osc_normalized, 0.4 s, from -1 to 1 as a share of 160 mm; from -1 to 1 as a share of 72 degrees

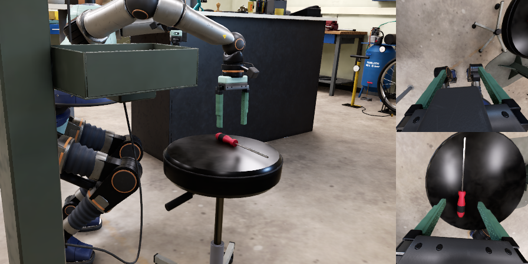R 496 -389 635, 3 -7 -100, -90 -43 1, 80. L 345 -44 748, 0 0 -100, 0 -100 0, 80. Camera 249 -1493 932, 12 95 -28, 99 -12 4

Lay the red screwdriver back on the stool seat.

[0.000, 0.008, 0.225, 0.000, 0.000, 0.000, -0.99, 0.000, 0.000, 0.000, 0.000, 0.000, 0.000, -1.00]
